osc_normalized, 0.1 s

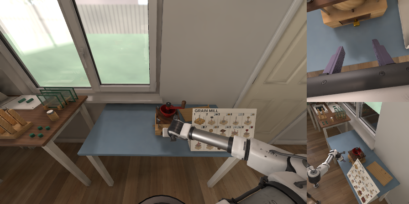R 695 -13 132, 46 8 -88, 17 -98 0, 60. Base. Camera 256 16 721, 79 15 -60, 18 -98 0

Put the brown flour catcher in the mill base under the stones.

done
